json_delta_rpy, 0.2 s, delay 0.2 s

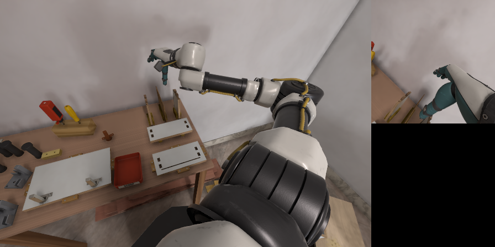R 523 -440 381, 49 -2 -87, 86 -18 48, 96, tips 15 -12 123, 21 106 124, 4 106 125, -13 107 122, -28 104 102. Base. Head -49 48. Camera 44 -66 723, 44 -50 -75, -75 -66 0

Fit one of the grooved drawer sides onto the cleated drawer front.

{"arm": {"position": {"x": 7.8, "y": -6.7, "z": -2.4}, "rotation": {"roll": 1.0, "pitch": -3.9, "yaw": -3.9}}}
